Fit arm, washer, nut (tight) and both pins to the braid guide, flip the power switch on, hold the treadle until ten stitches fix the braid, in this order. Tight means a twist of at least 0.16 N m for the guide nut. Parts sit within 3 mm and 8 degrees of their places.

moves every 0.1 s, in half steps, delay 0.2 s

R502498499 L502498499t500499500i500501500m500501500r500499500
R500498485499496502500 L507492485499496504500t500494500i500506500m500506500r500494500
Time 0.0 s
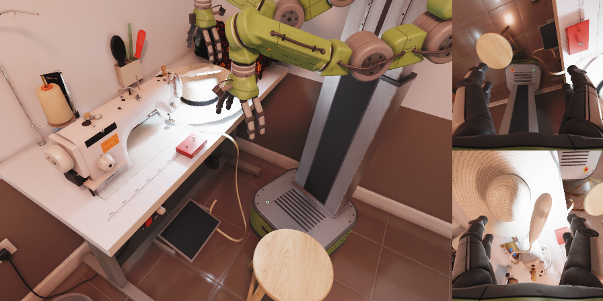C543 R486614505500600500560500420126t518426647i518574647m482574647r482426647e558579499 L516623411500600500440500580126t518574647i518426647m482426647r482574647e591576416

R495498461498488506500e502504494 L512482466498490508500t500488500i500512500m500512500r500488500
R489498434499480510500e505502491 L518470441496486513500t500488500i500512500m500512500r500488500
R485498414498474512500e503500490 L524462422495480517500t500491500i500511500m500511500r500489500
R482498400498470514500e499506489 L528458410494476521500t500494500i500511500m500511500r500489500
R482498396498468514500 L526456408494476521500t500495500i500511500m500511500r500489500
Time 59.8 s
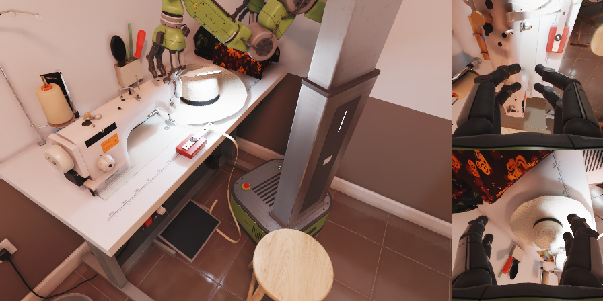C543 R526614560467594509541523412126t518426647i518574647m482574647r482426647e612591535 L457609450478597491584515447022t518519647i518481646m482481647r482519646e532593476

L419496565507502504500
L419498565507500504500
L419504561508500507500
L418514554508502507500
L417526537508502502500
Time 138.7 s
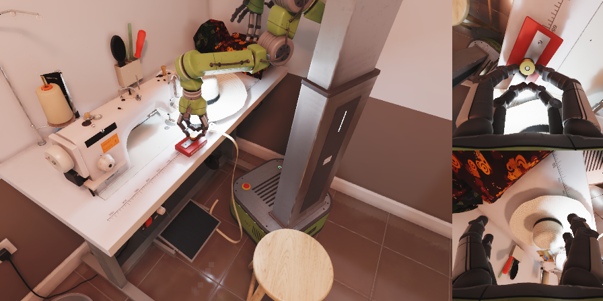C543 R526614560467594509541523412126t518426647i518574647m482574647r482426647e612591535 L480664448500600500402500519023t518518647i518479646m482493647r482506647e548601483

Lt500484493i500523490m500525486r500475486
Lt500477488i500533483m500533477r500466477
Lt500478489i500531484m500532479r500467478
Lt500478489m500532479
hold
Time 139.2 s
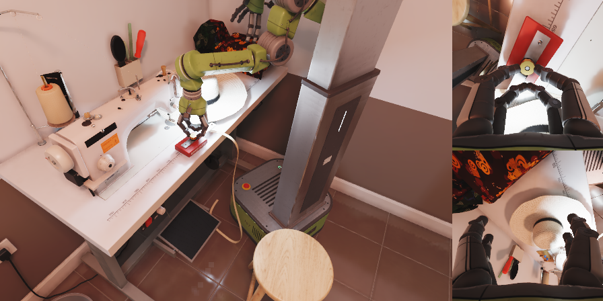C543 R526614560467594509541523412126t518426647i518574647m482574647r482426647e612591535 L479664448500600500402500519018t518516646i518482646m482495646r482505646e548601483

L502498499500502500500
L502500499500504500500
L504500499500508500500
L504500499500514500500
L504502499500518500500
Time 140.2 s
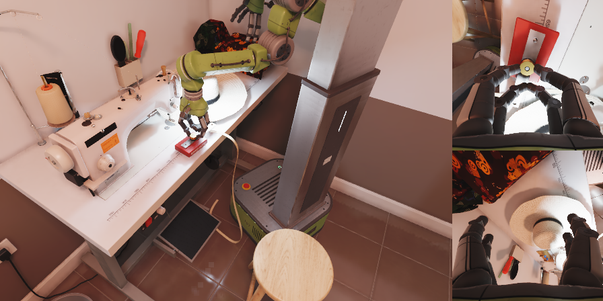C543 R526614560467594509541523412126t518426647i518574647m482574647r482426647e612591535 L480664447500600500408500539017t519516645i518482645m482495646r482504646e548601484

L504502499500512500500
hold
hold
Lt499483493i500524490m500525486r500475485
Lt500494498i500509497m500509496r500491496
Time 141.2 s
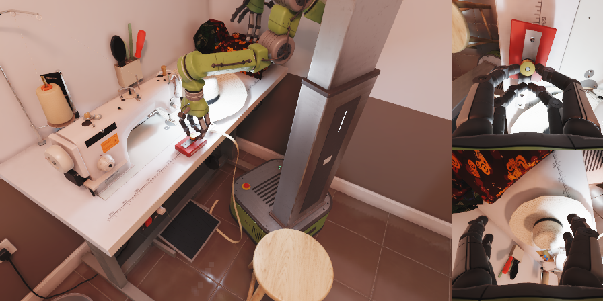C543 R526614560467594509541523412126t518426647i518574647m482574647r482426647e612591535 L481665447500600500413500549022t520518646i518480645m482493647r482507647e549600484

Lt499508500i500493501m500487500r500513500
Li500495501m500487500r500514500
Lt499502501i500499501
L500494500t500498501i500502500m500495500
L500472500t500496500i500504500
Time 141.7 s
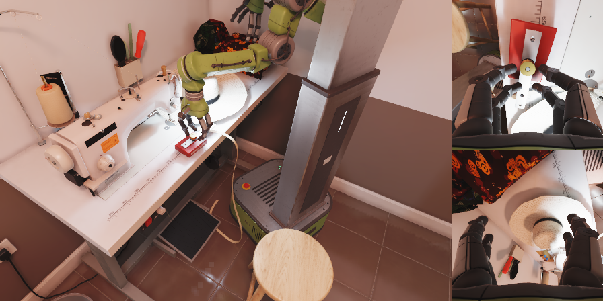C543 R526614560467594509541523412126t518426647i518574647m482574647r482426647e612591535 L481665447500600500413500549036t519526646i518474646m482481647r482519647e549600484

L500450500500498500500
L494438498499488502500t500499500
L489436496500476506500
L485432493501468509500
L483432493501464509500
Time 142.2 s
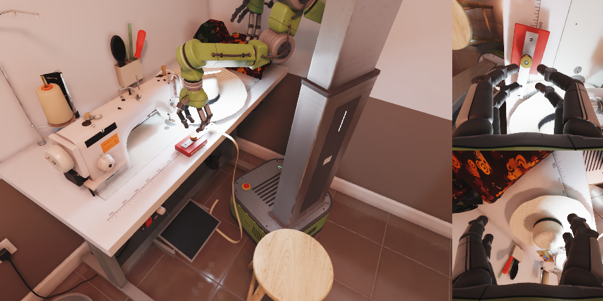C543 R526614560467594509541523412126t518426647i518574647m482574647r482426647e612591535 L480654447498600500410498543029t519523646i518477646m482478647r482522647e548599484

L481432492500464508500
L481432494499464510500
L481432494501464511500
L483432495501464509500
L483434495501464509500
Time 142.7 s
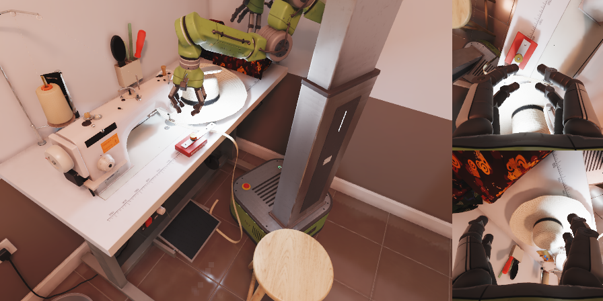C543 R526614560467594509541523412126t518426647i518574647m482574647r482426647e612591535 L475635445489599498401489511029t519523647i518477646m482478647r482522647e546597483

L480436498499464510500
L477440501499464510500
Re500502500 L474446504501464511500e485478489
L470454510501466509500
L468460515501466509500
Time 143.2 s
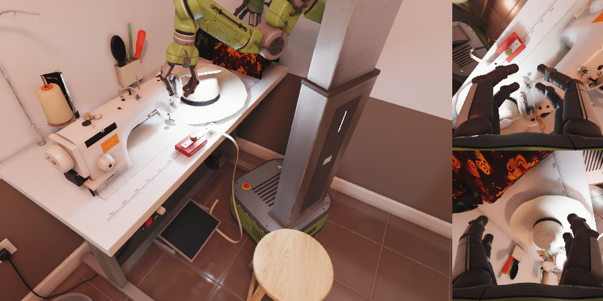C543 R526614560467594509541523412126t518426647i518574647m482574647r482426647e612591535 L468618445481598492405480477029t519523647i518477646m482478647r482522647e541594480

L468468517506464508500
L465472519511464505500
L462478522511466504500
L460482528511466504500
L459488531513466504500
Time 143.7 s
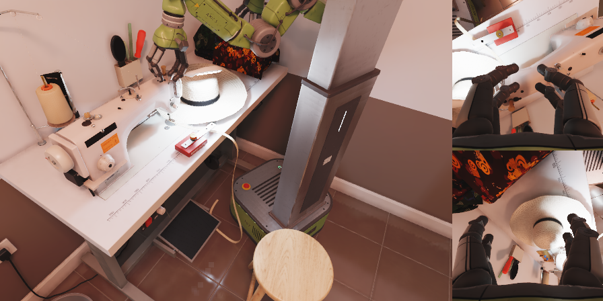C543 R526614560467594509541523412126t518426647i518574647m482574647r482426647e612591535 L459609449478597491419477446029t519523647i518477646m482478647r482522647e534590476

L456492535513466504500
L455496537513466504500
L455498538513464506500
L454498540513464506500
L454498540513466504500
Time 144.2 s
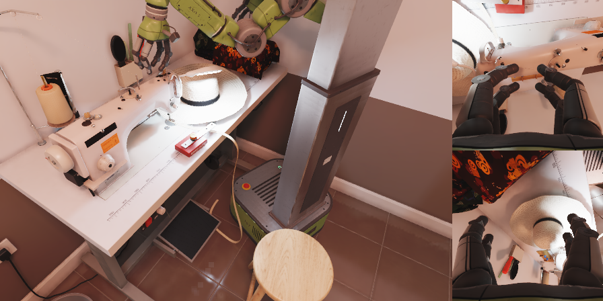C543 R526614560467594509541523412126t518426647i518574647m482574647r482426647e612591535 L447607458478597495442482421029t519523647i518477646m482478647r482522647e524589474

L455498538513466504500
L455498538513466504500
L455500537513466506500
L458504533513466506500
L462510530513464506500
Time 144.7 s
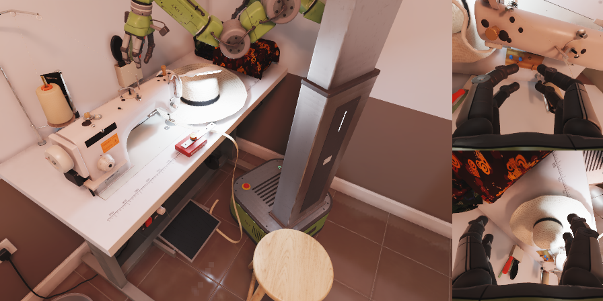C543 R526614560467594509541523412126t518426647i518574647m482574647r482426647e612591535 L433607469475597498472491405029t519523647i518477646m482478647r482522647e512591475

L465514525513464504500
L468518522513466504500
L472522516511466504500
L475526513509464499500
L480528511507464492500
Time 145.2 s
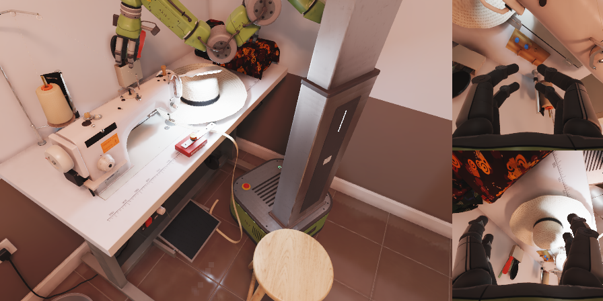C543 R526614560467594509541523412126t518426647i518574647m482574647r482426647e612591535 L422611477472596501504502400029t519523647i518477646m482478647r482522647e503596476

L484532505505464489500
L485538502505464491500
L485542500505464491500
L489544496505466491500
L492548493505466491500
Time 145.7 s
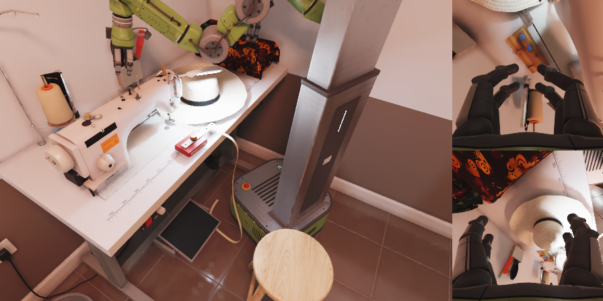C543 R526614560467594509541523412126t518426647i518574647m482574647r482426647e612591535 L417621479480598498538506408029t519523647i518477646m482478647r482522647e497597478

L494550492505464489500
L495552490505464489500
L493552489505464491500
L493552489505464491500
L493552489505466491500
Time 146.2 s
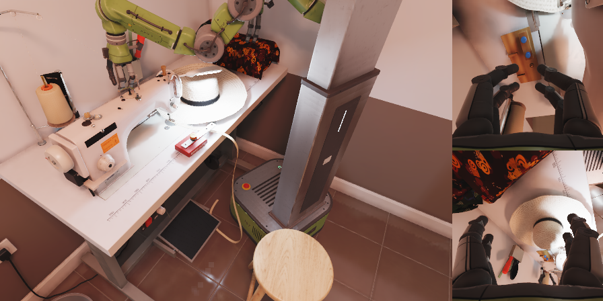C543 R526614560467594509541523412126t518426647i518574647m482574647r482426647e612591535 L414635477492600497567504425029t519523647i518477646m482478647r482522647e493596477

L495554490504470493500
L498556493504474495500
L499552496501484496500
L501542498
L502524499
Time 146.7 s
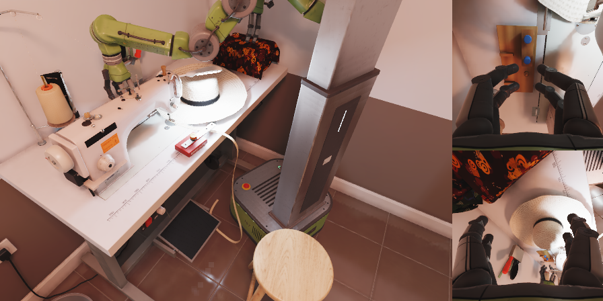C543 R526614560467594509541523412126t518426647i518574647m482574647r482426647e612591535 L412651474500600500585500447029t519523647i518477646m482478647r482522647e489594476

hold
hold
hold
L502498501
L502498501
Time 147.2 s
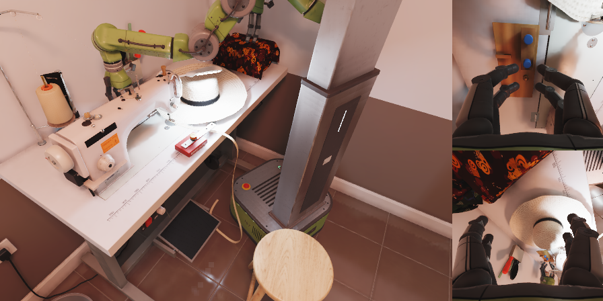C543 R526614560467594509541523412126t518426647i518574647m482574647r482426647e612591535 L412656474501600500585499448029t519523647i518477646m482478647r482522647e489594476

L502506501t500499500m500501500r500498500
L500522500500504500500t500493498i500509497m500510497r500490497
L500532500t500498500i500502500m500502500r500497500
L500530500t500495499i500507498m500507498r500493498
L502518499t500489496i500515495m500515494r500484494
L502506499t500499500i500501500m500502500r500498500
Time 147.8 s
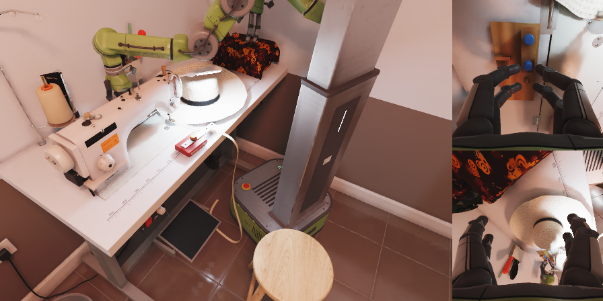C543 R526614560467594509541523412126t518426647i518574647m482574647r482426647e612591535 L411660474501600500584499446020t519518646i518482645m482483645r482516645e488594476

Lt500503501i500495502m500495502r500506502
Lt500505502i500493503
hold
Lt500497501i500503501m500503501r500497501
Lm500504500r500496500
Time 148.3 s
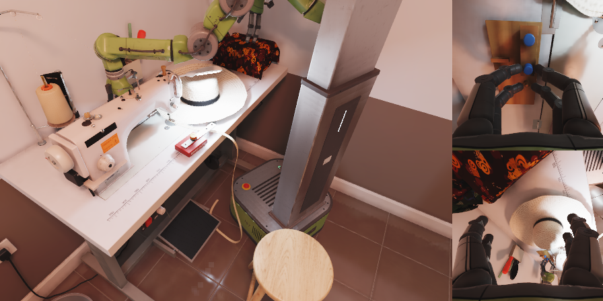C543 R526614560467594509541523412126t518426647i518574647m482574647r482426647e612591535 L411663474501600500584499446020t519518646i518482646m482484646r482516646e488594476

Lt500495500i500505500m500504500r500495500
Lt500494500i500506500m500505500r500495500
Lt500494500i500506500r500495500
Lt500500499i500501499m500504500r500495500
Lt500500499m500505500r500495500
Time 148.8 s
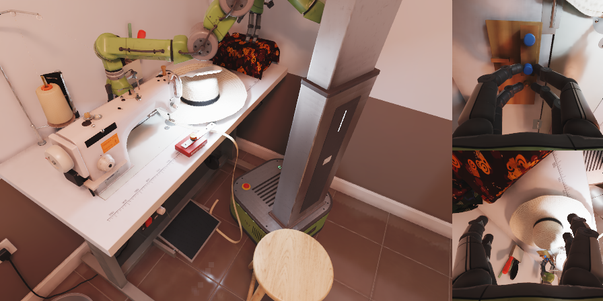C543 R526614560467594509541523412126t518426647i518574647m482574647r482426647e612591535 L411663474501600500584499446013t519514647i518485647m482486646r482513647e488594476

L502498501m500505500r500495500
Lm500505500r500495500
Lt500498499i500502499m500501499r500498499
Lt500494498i500508498m500506497r500493497
Li500508497m500507496r500493496
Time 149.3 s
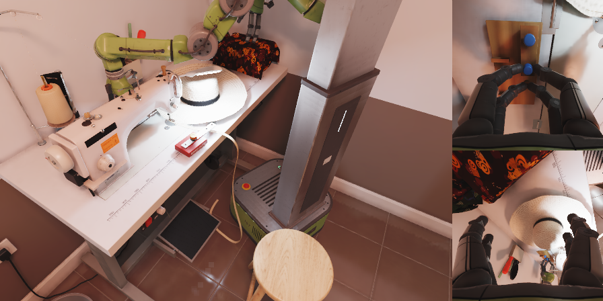C543 R526614560467594509541523412126t518426647i518574647m482574647r482426647e612591535 L411663474501600500584499446013t519514647i518485647m482492647r482507647e488594476

hold
Lt500494498i500508497r500493497
Lm500507497
Li500508497r500493497
L502486499i500509497m500508497
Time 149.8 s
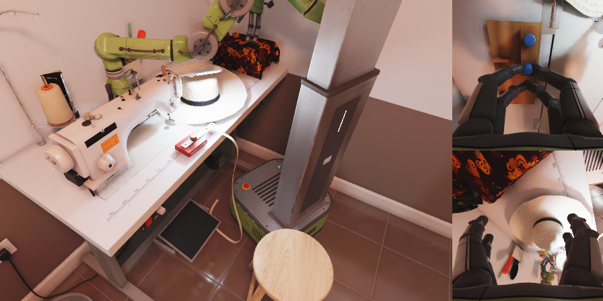C543 R526614560467594509541523412126t518426647i518574647m482574647r482426647e612591535 L411663474501600500584499446011t519513646i518486646m482493646r482505646e488594476

L502464499
L502444499t500493497r500492496
L504432501i500510496m500509496r500491496
L507422504501502504500t500492497i500512495m500511495r500489495
L514412510501502511500t500491496i500514494m500512494r500488494
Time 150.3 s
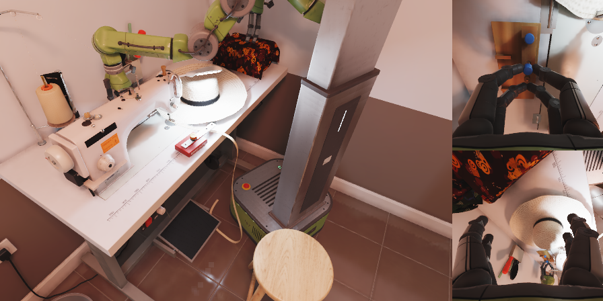C543 R526614560467594509541523412126t518426647i518574647m482574647r482426647e612591535 L411656474500600500584500446011t519513646i518486646m482494646r482505646e489594476

L519406514501502517500t500490496i500515494m500514493r500486493
L521398515500502519500t500489495i500516493r500485492
L523396513500502519500m500515493
L528398511500502519500
L537404501500502519500
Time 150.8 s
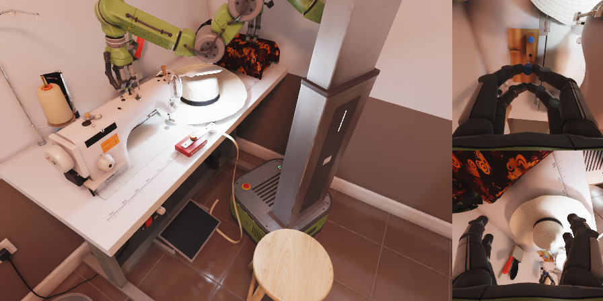C543 R526614560467594509541523412126t518426647i518574647m482574647r482426647e612591535 L414632477488599500583510445010t519513646i518487646m482494646r482505646e494596477

L553414485499502516500
L566432468496502511500
L577454453493502502500
L585474440491500495500
L587490435494500494500
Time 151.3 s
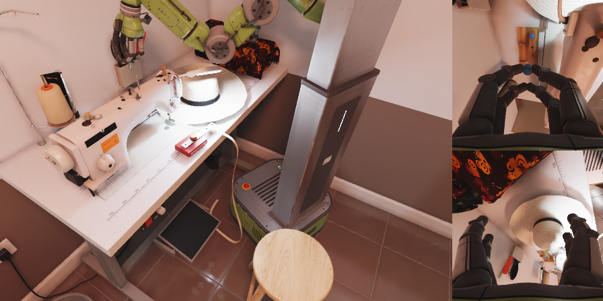C543 R525614560467594509541523412126t518426647i518574647m482574647r482426647e612591535 L425609475472596500579523443010t519512646i518487646m482494646r482505646e504595476

L585498434494500494500
L583502433492500493500
L584506436491502495500
L587514441491502495500
L590528452494500492500
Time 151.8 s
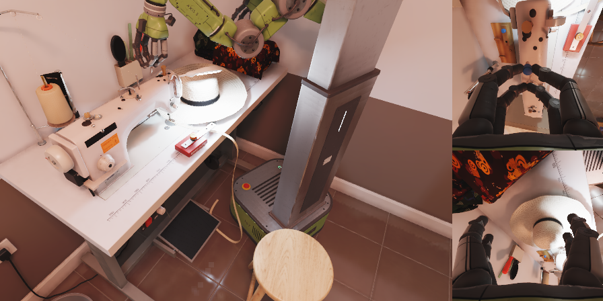C543 R526614560467594509541523412126t518426647i518574647m482574647r482426647e612591535 L447605458475597494579517442010t519512646i518487646m482494646r482505646e524590474

L588546471497500489500
L581564489500502485500
L571576507505502485500
L563582521507502485500
L556584530505502485500
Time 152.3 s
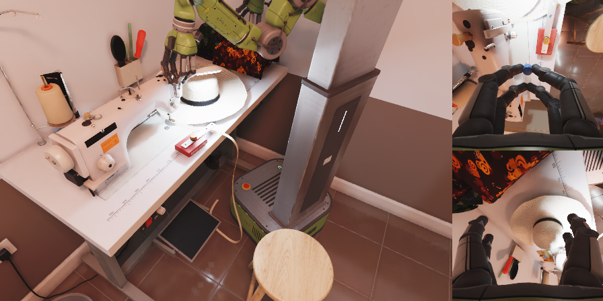C543 R526614560467594509541523412126t518426647i518574647m482574647r482426647e612591535 L470615448481598491579510440010t519512646i518487646m482494646r482505646e542594479

L550586534505500485500
L550586534506500487500
L547584531506502487500
L542584527505502489500
L531576520504500493500
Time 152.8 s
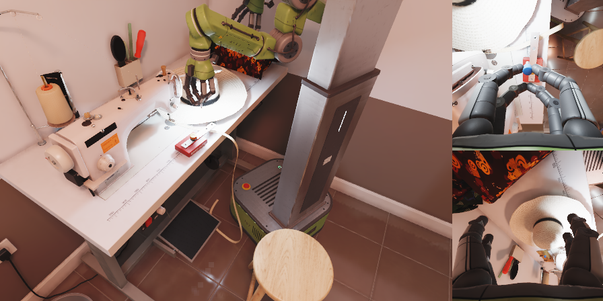C543 R526614560467594509541523412126t518426647i518574647m482574647r482426647e612591535 L485638456494600497580503439010t519512646i518487646m482494646r482505646e556599485

L515560511503500497500
L505538504
L500516500
L501504498
hold
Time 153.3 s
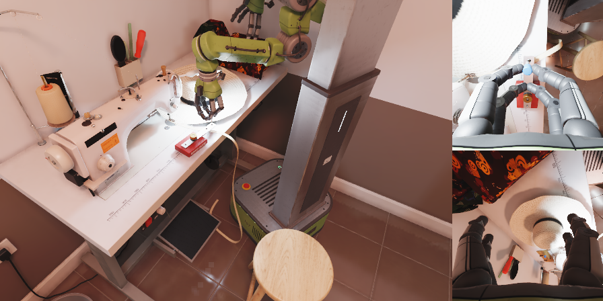C543 R526614560467594509541523412126t518426647i518574647m482574647r482426647e612591535 L492656461500600500579500439010t519512646i518487646m482494646r482505646e563600487

hold
hold
L502504499
L505508497
L503512497
L502516499
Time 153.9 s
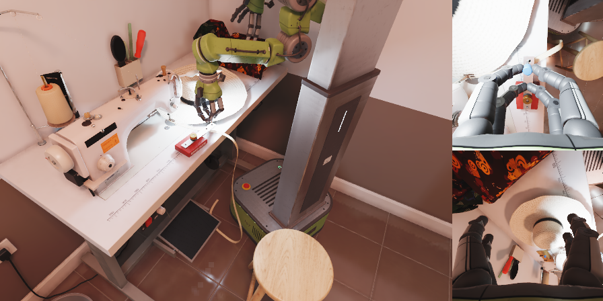C543 R526614560467594509541523412126t518426647i518574647m482574647r482426647e612591535 L492657460500600500579500439010t519512646i518487646m482494646r482505646e564600488

L500520500
L500524500
L502526499
L502526501
L500516500
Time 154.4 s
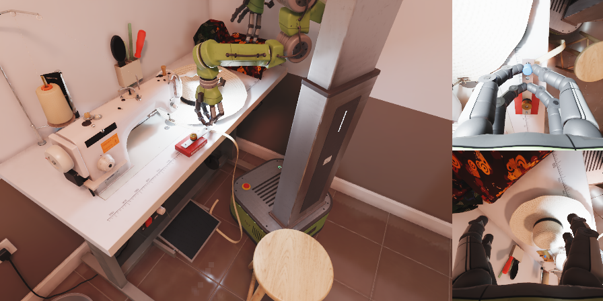C543 R526614560467594509541523412126t518426647i518574647m482574647r482426647e612591535 L492662460500600500579500439010t519512646i518487646m482494646r482505646e564600488

hold
hold
Lt500492497i500512496m500511495r500489495
Lt500497499i500504499m500504499r500496499
Lt500501500i500499500m500499500r500501500
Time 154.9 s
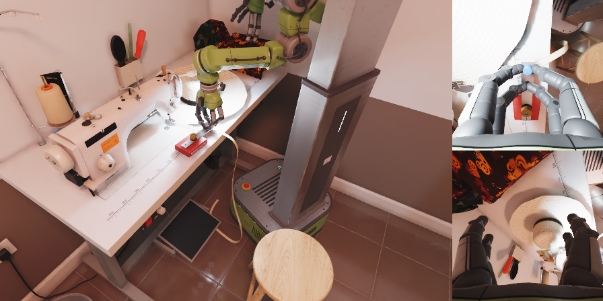C543 R526614560467594509541523412126t518426647i518574647m482574647r482426647e612591535 L492665460500600500579500439009t519513646i518487646m482494646r482505646e564600488

Lt500501500i500499500m500499500r500501500
Lt500502500i500498500m500498500r500502500
Lt500502500i500498500m500498500r500502500
Lt500505500i500495500m500493500r500507500
Lm500490500r500511500
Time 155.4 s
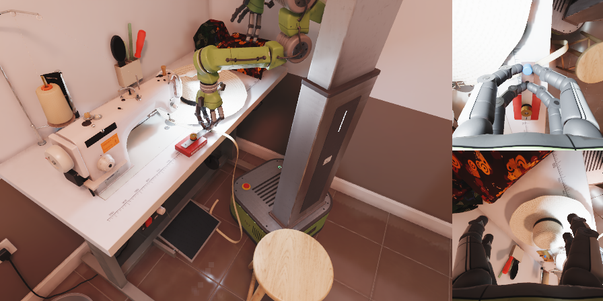C543 R526614560467594509541523412126t518426647i518574647m482574647r482426647e612591535 L492665460500600500579500439014t519515647i518485646m482492646r482507646e564600488

Lt500502500i500498500m500489501r500513501
Lm500490501
L501496498m500496501r500505501
L501474498m500499500r500501500
L497448497m500501500r500499500
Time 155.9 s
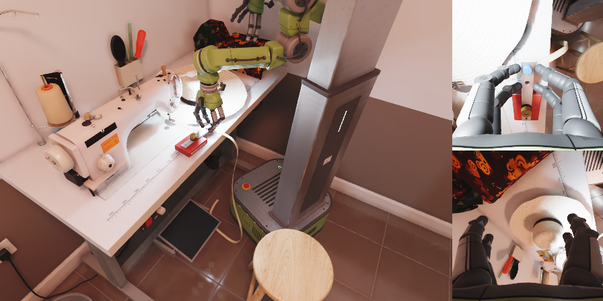C543 R526614560467594509541523412126t518426647i518574647m482574647r482426647e612591535 L492665460500600500579500439022t519519647i518481646m482481646r482519646e564600488

L485428489497500503500
L470418480496498507500m500501500
L460412473495498511500
L455410469495498511500
L456408468495500511500
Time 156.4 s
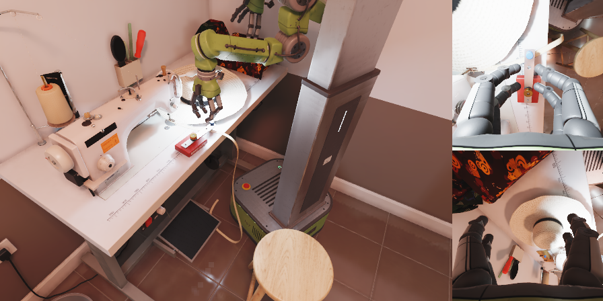C543 R526614560467594509541523412126t518426647i518574647m482574647r482426647e612591535 L489651458497600498579501439022t519519647i518481646m482480647r482519647e561600487

L454408467495500511500
L452408471495498511500
L449410474494498513500
L441416486494498513500
L432424502496498513500
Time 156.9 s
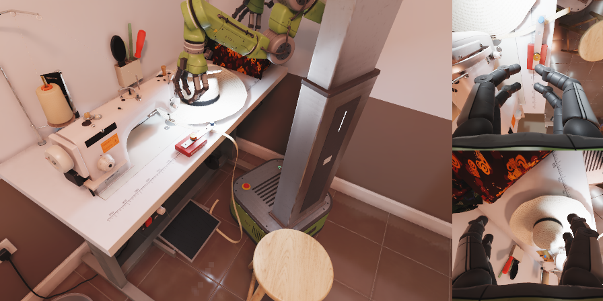C543 R526614560467594509541523412126t518426647i518574647m482574647r482426647e612591535 L476626449487599493580507440021t519519647i518481646m482481647r482519647e547599482

L422440522501500511500
L415458539504500507500
L413476553506500506500
L414490562509498505500
L416496568509498505500
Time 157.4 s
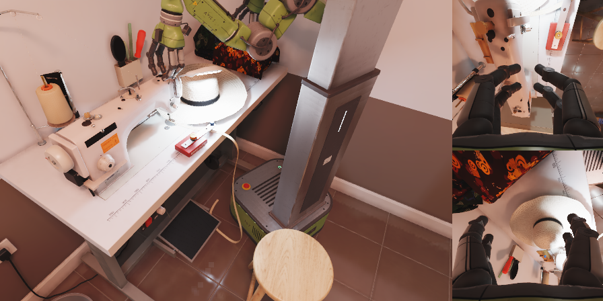C543 R526614560467594509541523412126t518426647i518574647m482574647r482426647e612591535 L456608452477597491579513441021t519519647i518481646m482481647r482519647e530592475

L418500569506500506500
L418506569506500506500
L421518566509500505500
L429538560508500500500
L440560553506498494500
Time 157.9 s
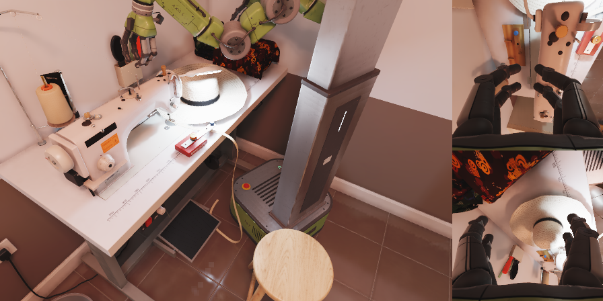C543 R526614560467594509541523412126t518426647i518574647m482574647r482426647e612591535 L432607470474597497580519443021t519519647i518481646m482481647r482519647e511592475

L459582540503498484500
L476598524502498480500
L490606514500498479500
L498608508500498479500
L501606504501498482500
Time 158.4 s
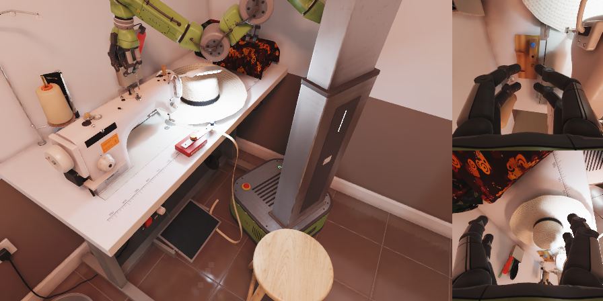C543 R525614560467594509541523412126t518426647i518574647m482574647r482426647e612591535 L418625482485599500582513445021t519519647i518481646m482481647r482519647e498595478

L501600502500498485500
L502580501
L504558501
L504530499
L504508499502500501500
